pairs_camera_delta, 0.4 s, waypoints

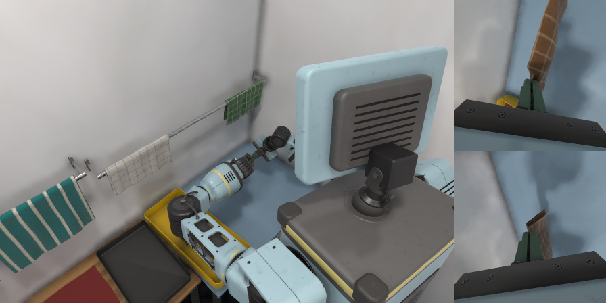R 127 24 1342, -46 41 79, 63 78 -4, 2. L -4 118 1238, -28 26 92, 61 79 -4, 2. Base. Camera 1099, 2 -72 -70

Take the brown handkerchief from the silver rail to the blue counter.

R: position x=+60 y=+125 z=+37 grip=+2 | L: position x=+60 y=+124 z=+38 rotation rx=+0.4 ry=+0.1 rz=-0.1 grip=+2 | base forward=+0 left=+0 turn_left=+0.0
